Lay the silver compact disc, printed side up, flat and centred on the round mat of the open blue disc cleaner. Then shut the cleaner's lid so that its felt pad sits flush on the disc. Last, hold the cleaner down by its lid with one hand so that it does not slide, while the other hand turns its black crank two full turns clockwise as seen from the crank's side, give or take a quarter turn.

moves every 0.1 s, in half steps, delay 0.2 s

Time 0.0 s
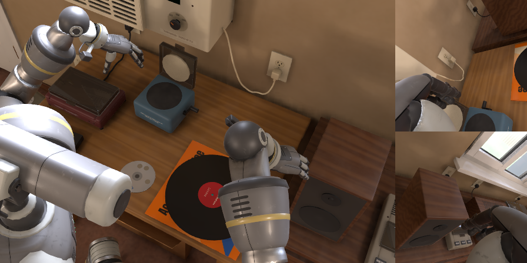C555 R545702367500600500596500529081t513490603i518589604m503590605r489590602l476588586e526682283 L452726462500600500404500471081t513510603i518411604m503411605r489410602l476412586e376734434

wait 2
Li501500500r500509501l500502501
Lm501500500r500536496l502520506
Li502500500m502500500r502554473l505545497
Lr502545457l506552474
Lr502522461l504534460
Ll502512467
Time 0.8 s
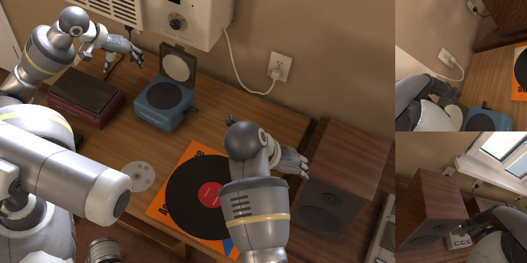C555 R545702367500600500596500529081t513490603i518589604m503590605r489590602l476588586e526682283 L452726462500600500404500471081t513510603i519411604m505411605r490456589l479445590e376734434

Ll500501486
Li500501501r500499496l500500496
L505510488500510500500t500497501i500506501m500504500l500499498
L511526469500528500500t500493501i500510501m500507500
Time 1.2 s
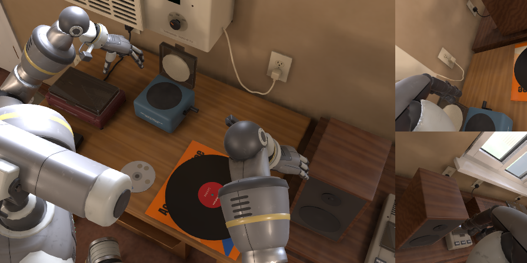C555 R545702367500600500596500529081t513490603i518589604m503590605r489590602l476588586e526682283 L452726462500600500404500471081t513511603i520411604m505411605r491467559l482468552e376734434

L520550444500552500500t500490501i500511500m500510500r500500499
L529572419500576500500t500489500m500511500
L530586405500592500500t500489500i500506499m500511500
L522592402500600500500t500489500i500507500m500511500
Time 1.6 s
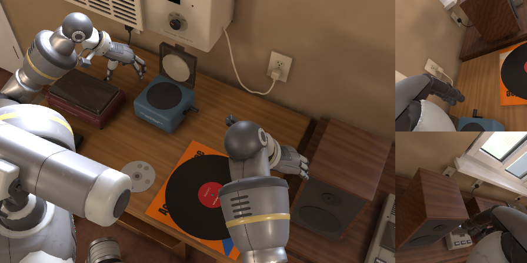C555 R545702367500600500596500529081t513490603i518589604m503590605r489590602l476588586e526682283 L456736450500600500400500507066t513501605i520424605m505420605r491466556l482467550e376738431

L510598407500606500500t500489500i500510500m500511500
L499602415500608500500t500488500i500511500m500512500
L491606437506608501500t500495500i500502500m500502500
L486610460514608499500t501482497i500508499m500508498r500500498l500500498e523486527
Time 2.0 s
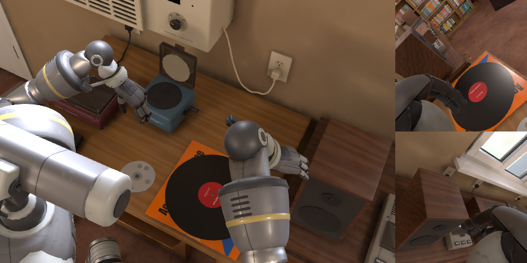C555 R545702367500600500596500529081t513490603i518589604m503590605r489590602l476588586e526682283 L459753433500600501426499567045t513489604i520432605m505432605r491466556l482467550e376739430

L488614483518610500500t500501500i500502500m500502500r500500499l501500500e535486534
L492614499522608498500t500499500i500504500m500503500r501500500e546486537
L498612516523606496500t500493499i500505500m500504500r501500500e553490534
L505610527523604496500t502476493i499512497m500511496r500500498l500500498e558502524
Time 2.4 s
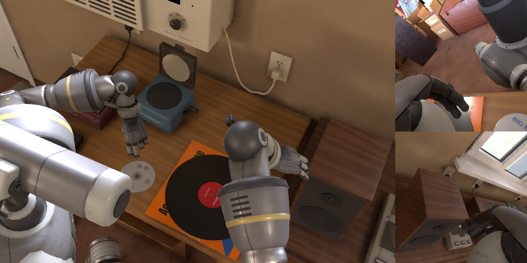C555 R545702367500600500596500529081t513490603i518589604m503590605r489590602l476588586e526682283 L457777426503599511497490599028t513479604i520439605m505439605r492466555l482467549e383736437

L507602527518586498500t500496500i500502500m500502500r499500500l499500500
L506590517512558499500t499509502i500496501m500496501l500500501
L503570508506532499500l500500501
L500548502r500500501
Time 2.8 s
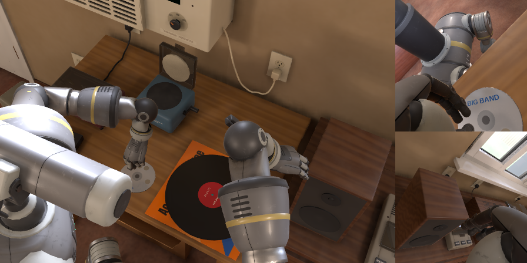C555 R546702367500600500596500529081t513490603i518589604m503590605r489590602l476588586e526682283 L458800431515597519559476577011t514468602i519445604m505445604r492466554l482467549e393738439

L500526500t500504500
L500510498500500500500
hold
hold
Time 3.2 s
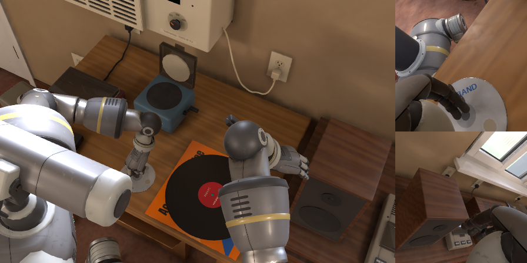C555 R545702367500600500596500529081t513490603i518589604m503590605r489590602l476588586e526682283 L459809432517597519565474571029t512481604i519440606m505439605r491466555l482467550e395740438

hold
L502502502
L504504502
L504508500
L504508500
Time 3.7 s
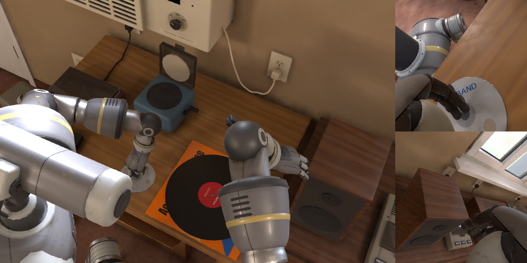C555 R545702367500600500596500529081t513490603i518589604m503590605r489590602l476588586e526682283 L459810432517597519566474571030t512482604i519440606m505439605r491466555l482467550e395741438

L504508500
L504508500
L504508500
L506508501
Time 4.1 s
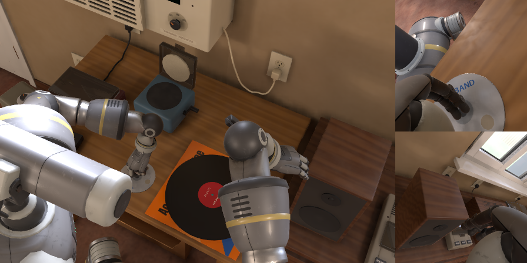C555 R545702367500600500596500529081t513490603i518589604m503590605r489590602l476588586e526682283 L460811432517597519566474571030t512482604i519440606m505439605r491466555l482467550e396742437

L504508500
L502508500
L500510500
L500500500
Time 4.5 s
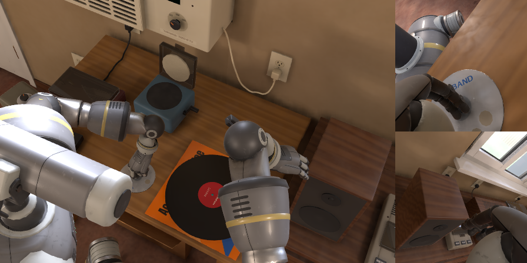C555 R545702367500600500596500529081t513490603i518589604m503590605r489590602l476588586e526682283 L461813432517597519566474571030t512482604i519440606m505439605r491466555l482467550e397743437

Li501498500
hold
hold
hold
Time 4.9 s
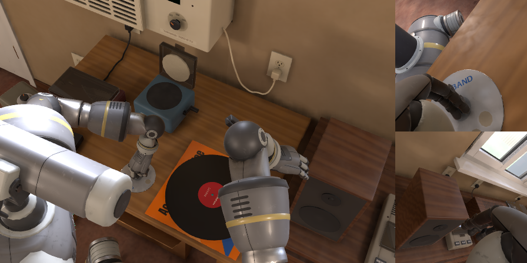C555 R546702367500600500596500529081t513490603i518589604m503590605r489590602l476588586e526682283 L461813432517597519566474571030t512482604i520440605m505439605r491466555l482467550e397743437

hold
L500502500
L498502498
L492502485
L483502470
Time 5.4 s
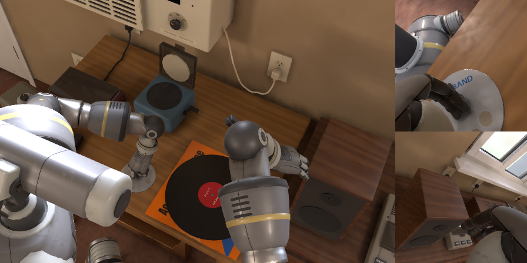C555 R545702367500600500596500529081t513490603i518589604m503590605r489590602l476588586e526682283 L461813432517597519566474571030t512482604i520440605m505439605r491466555l482467550e397743437

L477502455
L473502449i499498501
L472502445
L470502445i500497501
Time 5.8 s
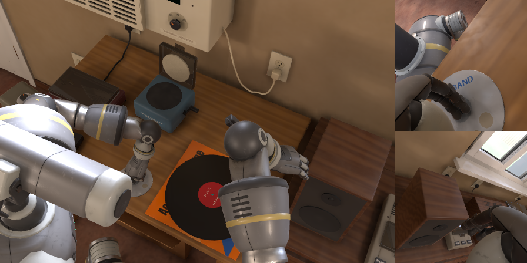C555 R545702367500600500596500529081t513490603i518589604m503590605r489590602l476588586e526682283 L457813425517597519566474571029t512482604i520441605m505440605r491466555l482467550e393743435

L473502451
L480502462i501495501
L490502479
L497502492
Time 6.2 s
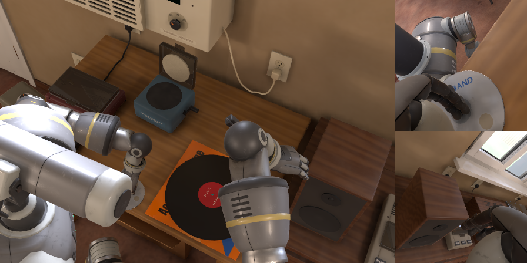C555 R545702367500600500596500529081t513490603i518589604m503590605r489590602l476588586e526682283 L451813414517597519566474571029t512482604i519442605m505439605r491466555l482467550e389743434

Li500494500
L500502500
hold
Li501495501
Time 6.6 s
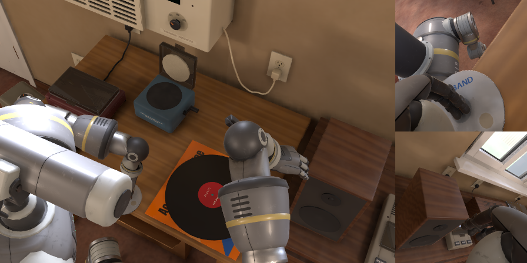C555 R545702367500600500596500529081t513490603i518589604m503590605r489590602l476588586e526682283 L450813412517597519566474571030t512482604i520440605m505439605r491466555l482467550e388743433

hold
L500498500i501496501
L500492500
L498486500
L496482498502502496500i500502500
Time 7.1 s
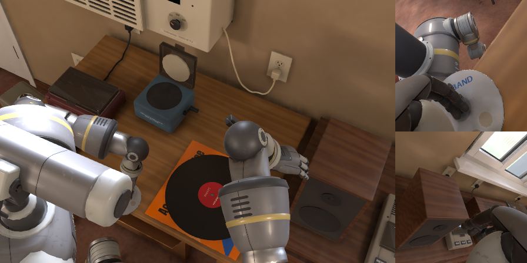C555 R545702367500600500596500529081t513490603i518589604m503590605r489590602l476588586e526682283 L450812412517597519566475571031t512482604i520437606m505439605r491466555l482467550e388743434

L487484491509504489500i500504499e474486499
L464490476521506476500e444474494
L446492460530508465500e423462490
L439494453535508457500e410458476
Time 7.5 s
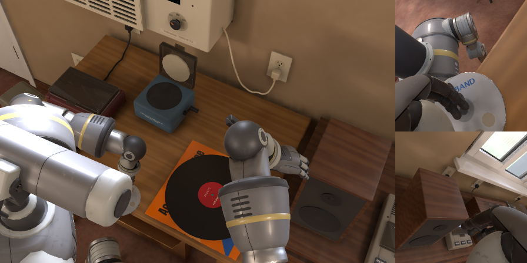C555 R546702367500600500596500529081t513490603i518589604m503590605r489590602l476588586e526682283 L448809411523594523565467568031t512482604i520438605m505439605r491466555l482467550e382739434

L439496451535510455500e408462460
L442502456535510455500e406470442
L448506460535510455500e404476419
L459514470537510454500e408482400
